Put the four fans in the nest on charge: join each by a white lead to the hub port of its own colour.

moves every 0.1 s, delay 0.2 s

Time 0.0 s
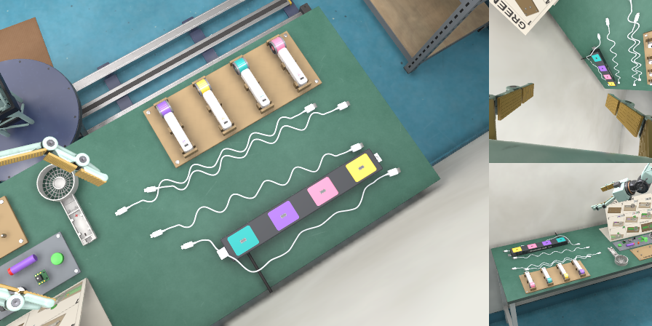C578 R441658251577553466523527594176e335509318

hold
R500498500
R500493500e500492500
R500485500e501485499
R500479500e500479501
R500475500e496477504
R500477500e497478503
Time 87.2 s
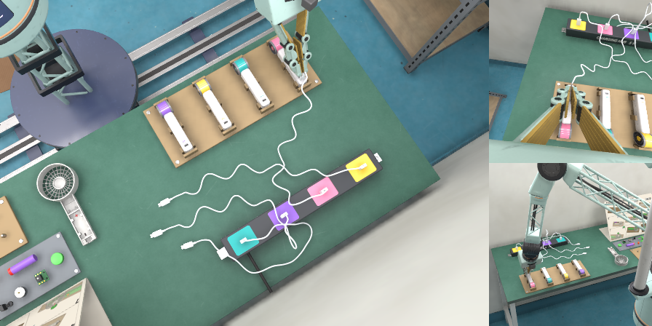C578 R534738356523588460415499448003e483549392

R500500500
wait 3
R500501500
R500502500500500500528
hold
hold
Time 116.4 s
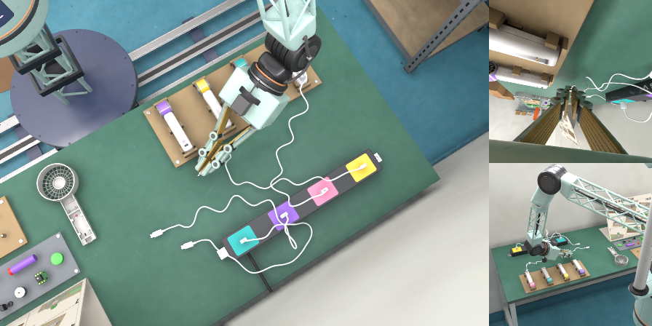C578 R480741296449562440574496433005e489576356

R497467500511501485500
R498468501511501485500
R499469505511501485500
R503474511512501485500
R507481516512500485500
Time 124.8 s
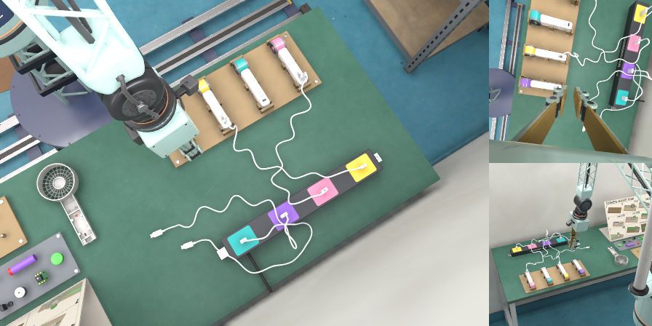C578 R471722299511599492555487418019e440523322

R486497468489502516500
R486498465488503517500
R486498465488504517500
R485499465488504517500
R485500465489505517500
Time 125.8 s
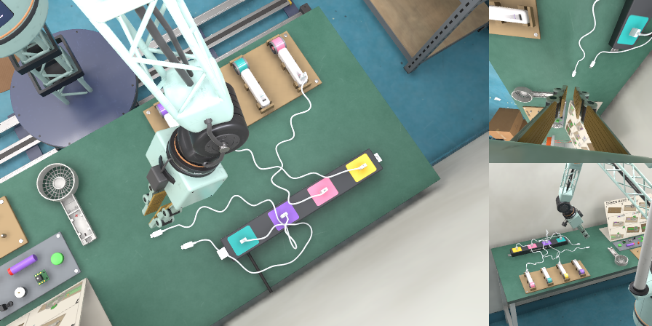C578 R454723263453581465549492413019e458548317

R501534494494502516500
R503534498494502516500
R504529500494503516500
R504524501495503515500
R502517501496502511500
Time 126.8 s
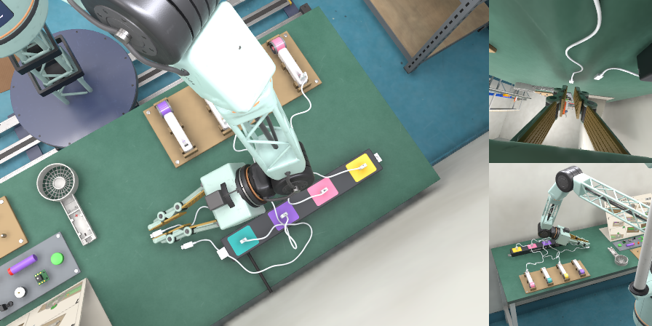C578 R455746258418547466540501408019e478602315

hold
hold
hold
R501505501
R501510502
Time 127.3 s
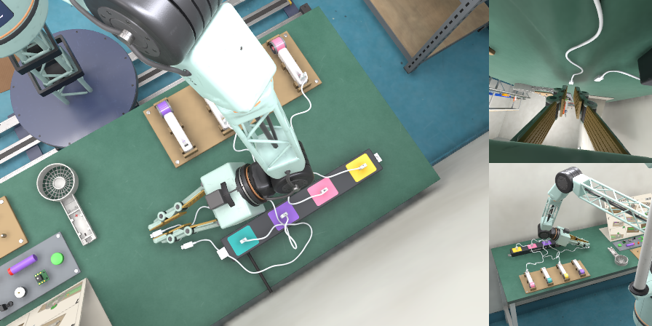C578 R455747258419547465540501408019e478601315

R501510501
R500507500
R500505500
hold
R500502500500500499500
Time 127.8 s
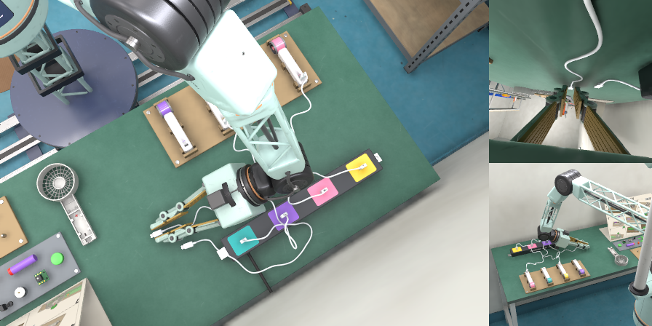C578 R455750259419546465540501408019e479605315

R500502500500500499481
hold
hold
hold
R500500500
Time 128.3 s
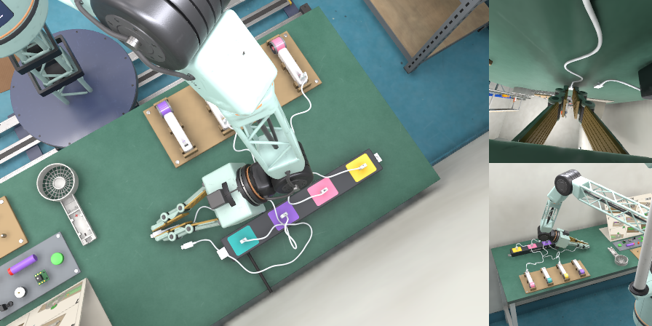C578 R455750259419547465540500408011e479605315

R499496500501500499500
R499490500501502496500
R499485499501505491500
R499483497501508487500
R497482497501510485500
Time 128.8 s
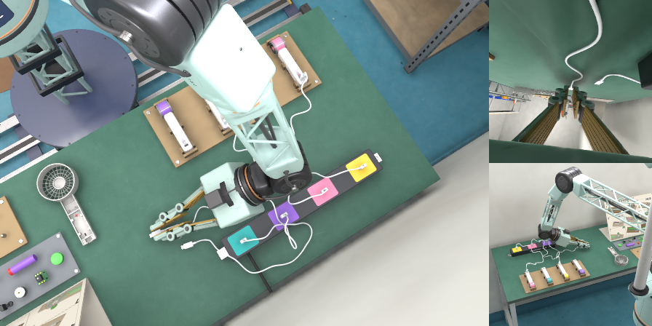C578 R455747258421552467538498407011e477597314

R497481497501511484500
R498478498501511484500
R498477498501511484500
R497477499501511484500
R497478499500511484500
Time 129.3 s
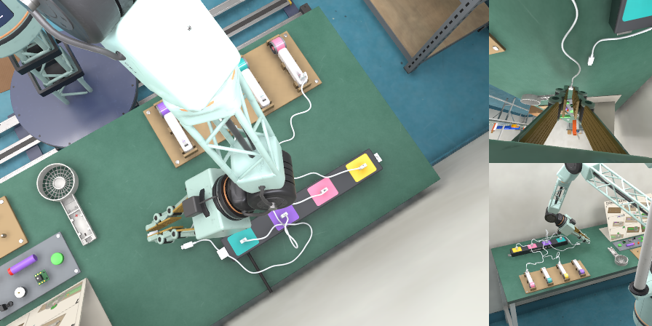C578 R454736257434573480519489402011e463571308

R497477500500512485500
R498477503500512485500
R498478505500511485500
R499480509500511486500
R501483513500511486500
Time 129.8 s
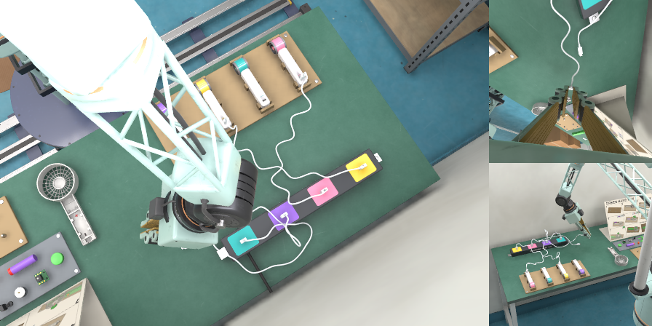C578 R452724258455589489495485401011e447545305

R503488518500512486500
R504491521500512485500
R506494521501512485500
R507496522501512486500
R509498523500512486500
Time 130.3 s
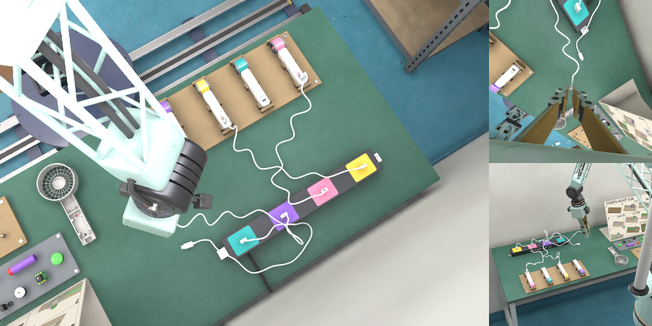C578 R454717268479597494470487405011e435528309

R511500524500512486500
R513500524499512486500
R515501523499512487500
R516501523499512488500
R516502523498511488500
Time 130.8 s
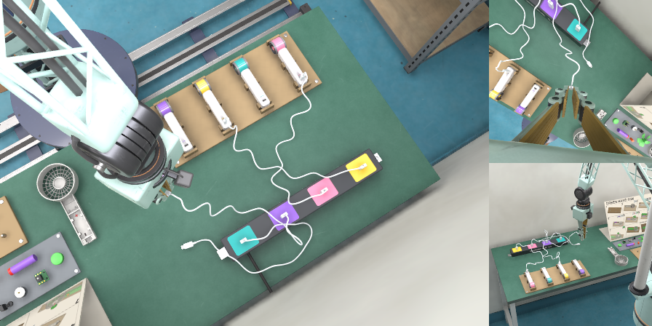C578 R461716281502600492447495416011e430521314

R513502525497510489500
R509501528497510490500
R507502533497510492500
R503503533497510493500
R498505531497509494500
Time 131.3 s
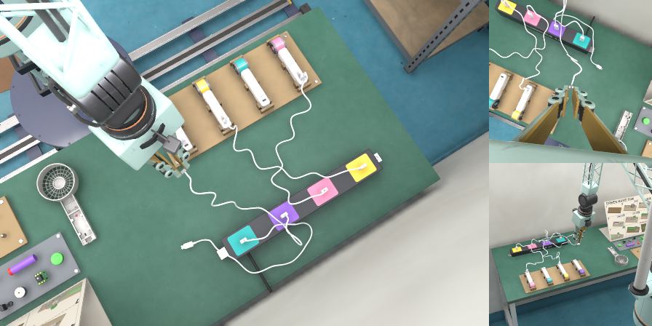C578 R467717295519597484430502428011e435518321

R495508530497507495500
R495513526496507496500
R496520521495507497500
R497525515494507498500
R498525509493507498500
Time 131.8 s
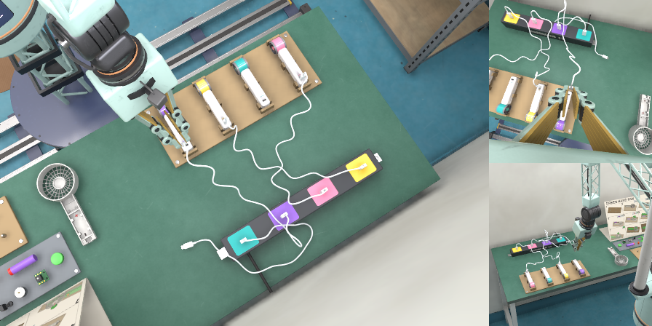C578 R465723310525593473420504440011e448526330

R499521505493506498500
R500516503494504499500
R500512502495502499500
R500509501
R500508500
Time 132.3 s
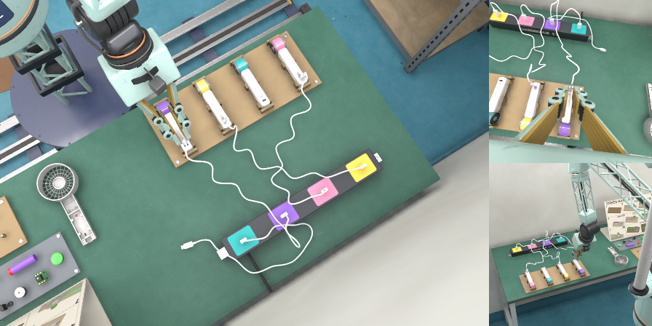C578 R464733313525589461415500447011e465543336

R499505500
R500502500
R500501500
hold
hold
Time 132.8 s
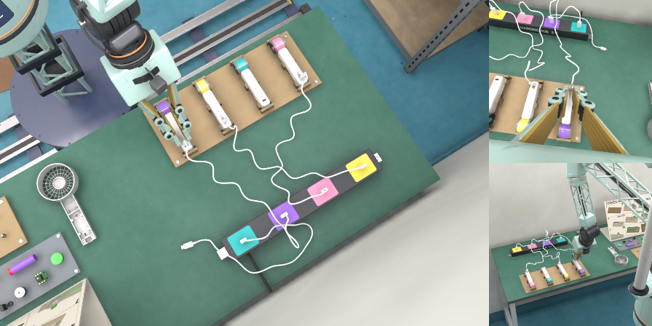C578 R464736313525588460415500447011e467546335

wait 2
R500502500
R499503501
R500503501
R500503501
R500503499
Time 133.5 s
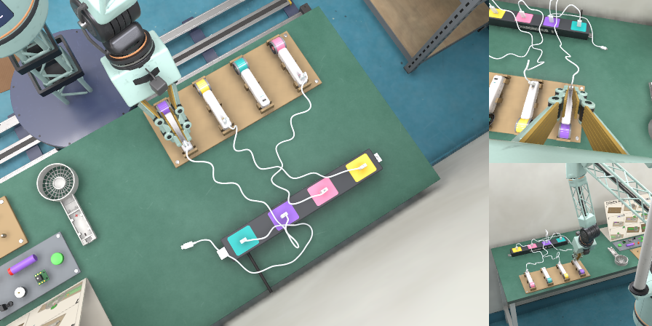C578 R464737313525588460415500447011e467547335

R501503499
R501502499
R501503499
hold
hold
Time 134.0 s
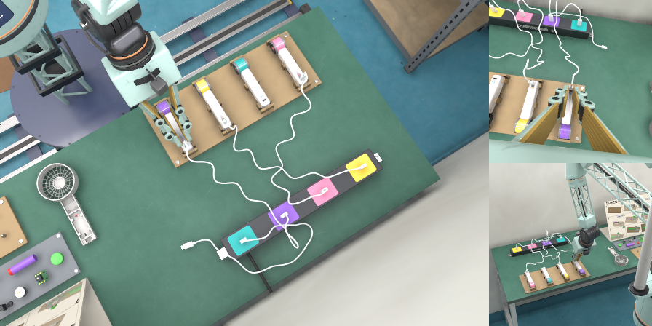C578 R464737313525588460415500447011e468548335

R500503499
hold
hold
R501505499
R501507499
R501510499
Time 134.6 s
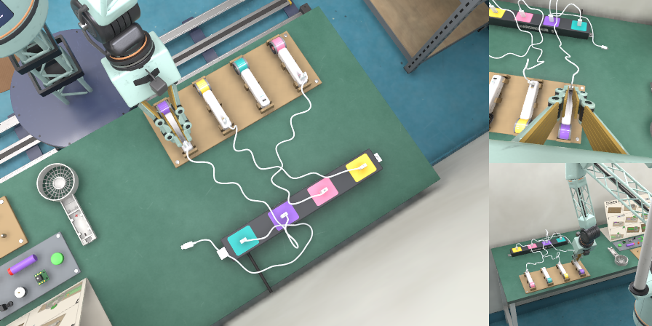C578 R464737313525588460415500447011e468549335

R500512499
R500510499501500501500
R500509499
R500504500
R500499500
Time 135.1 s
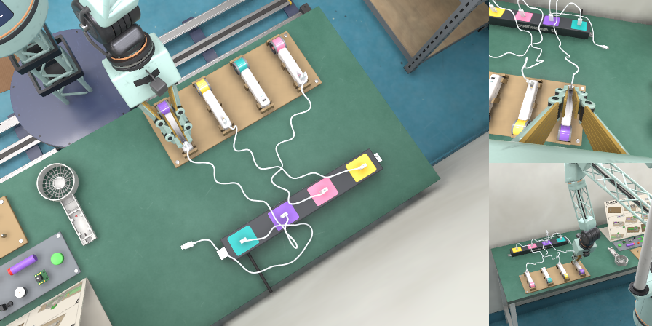C578 R464739313526587459415500447012e470551335

R500497500
R500496500
R500497500
hold
hold
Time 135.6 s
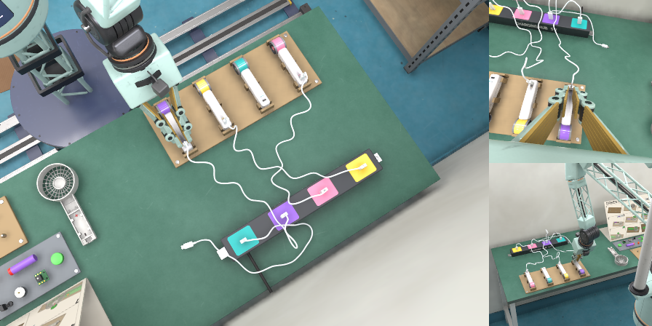C578 R464738313525588460415500447011e468549335

hold
hold
R500501500
R500502500500500500519
R500502500
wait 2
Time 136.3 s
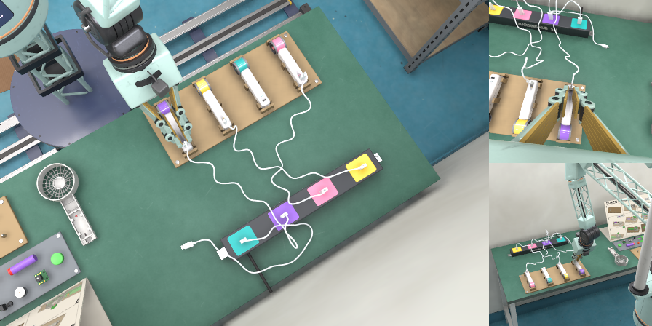C578 R464739313525588460415500447017e468549334

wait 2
R500499501
R499495503
R497489505
R495483506501499500500
R494480506502498501500
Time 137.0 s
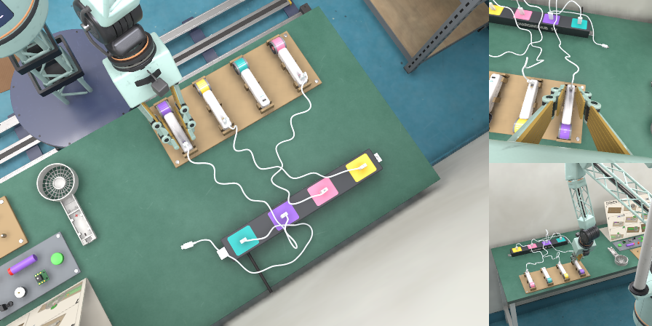C578 R464737314525588460415500447030e468547336

R493475500504497502500
R494474492507495503500
R496481480508494504500
R499489470508494504489
R502495464508493505500
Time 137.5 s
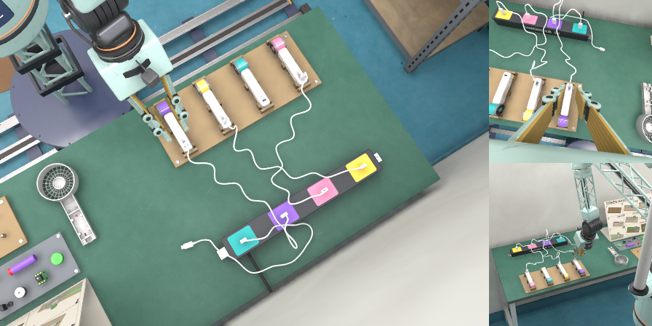C578 R461725313524591468418501442030e452529331

R502496463507491505500
R502498464506490505500
R502498464505490506500
R502498464504489507500
R503498464503488507500
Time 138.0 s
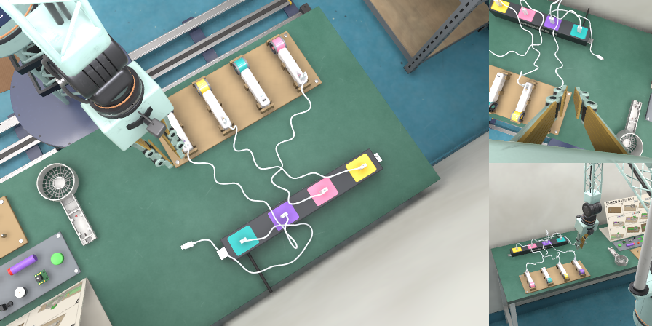C578 R462723294518597483429501430019e435523315

R503499464502487507500
R503498465502486508500
R503498464501486509500
R503499462500486510500
R504501465500485511500
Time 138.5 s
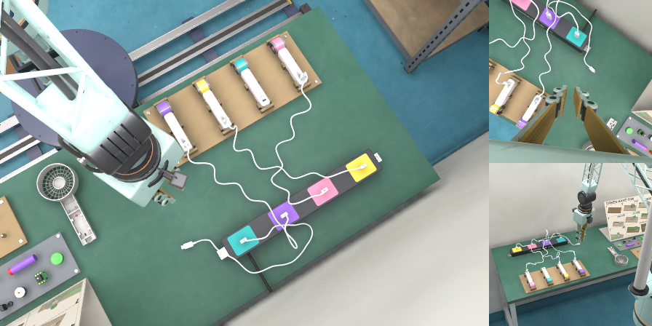C578 R463722274506600493449497414019e431526307

R504502467499485511500
R504507469499486512500
R504512473499487513500
R504518480499487513500
R504522488499487513500
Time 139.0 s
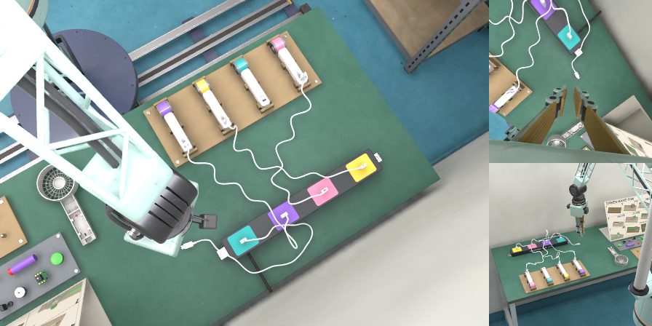C578 R465723256487599495475492403019e436538300

R505524493499486514500
R505524495500487514500
R504523498500487514500
R504522499500487514500
R504518500499487514500
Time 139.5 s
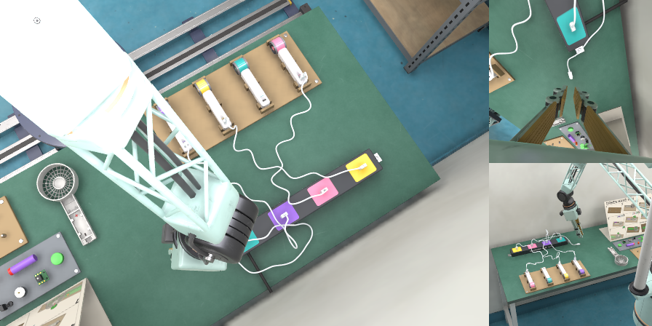C578 R467734250464593493502493400019e451559299

R504515501499487514500
R504513502499488515500
R505511501499488515500
R504509501498491512500
R502507501498494507500
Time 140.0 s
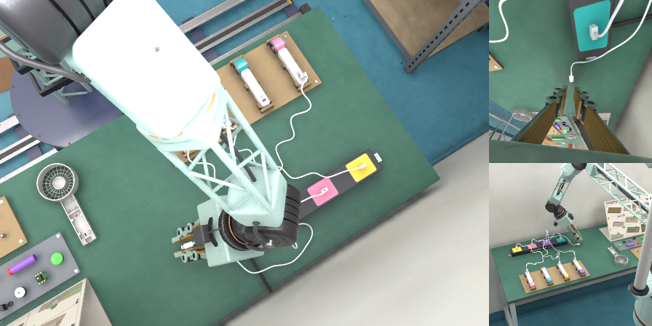C578 R469742249443580484525499403019e465579304

R501507501499496504500
R501505501
hold
hold
hold
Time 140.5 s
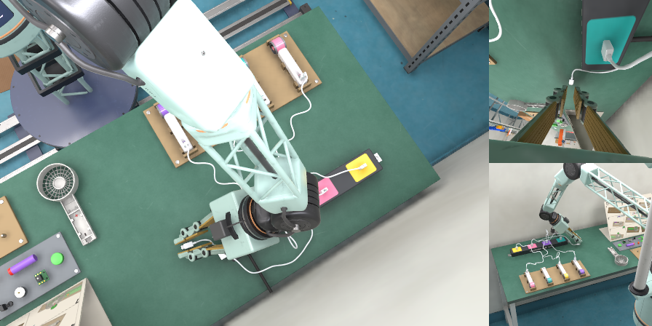C578 R469746250436574478533501406019e469586307

hold
hold
R500505500
R500510500
R500510500
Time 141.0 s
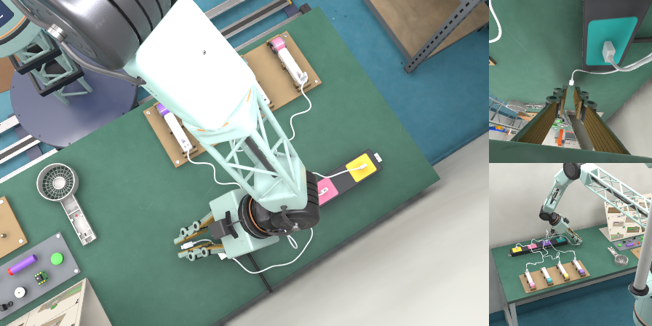C578 R469746250437574478533500406019e469586306

R500507501
R500504501
hold
hold
R500501500500500499481
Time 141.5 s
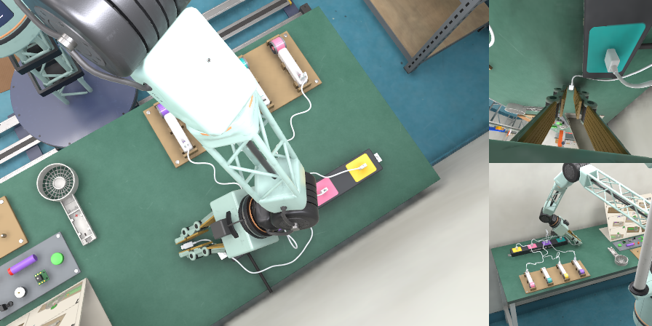C578 R469750250436574478533500406019e469589306

hold
hold
hold
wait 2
R500500501500498500500
R498499505500495500500
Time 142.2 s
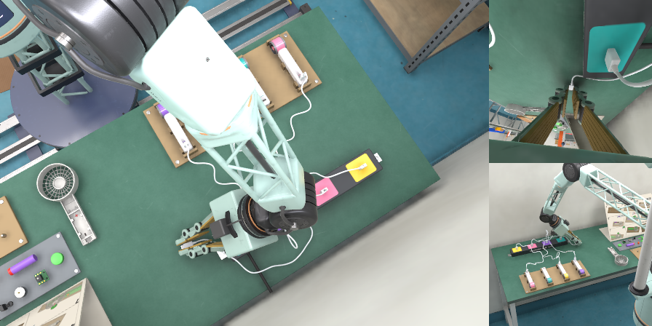C578 R469750250437574478533500406011e469588306

R495499510500491500500
R493499513500487500500
R493499515500485501500
R494500515500485501500
R495500512501489500511
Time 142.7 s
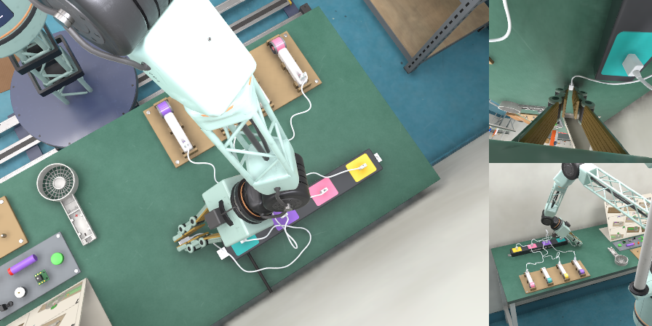C578 R467750255442574468548500412011e471581313

R497500506501495500500
hold
hold
R500498500500501500512
R500493500500501500500
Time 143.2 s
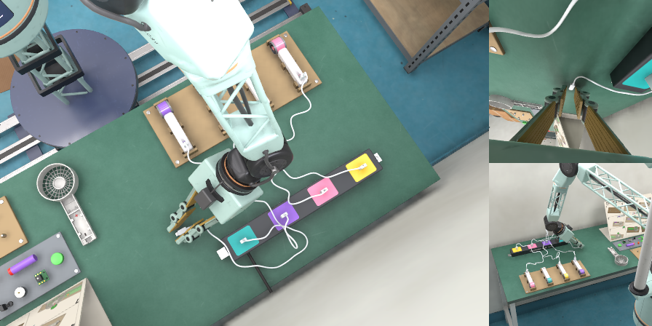C578 R465749259446574460560500420022e472578316

R502492500498500503500
R504495501495500508500
R505499503492500512500
R506499504490499513500
R506498504489499513500
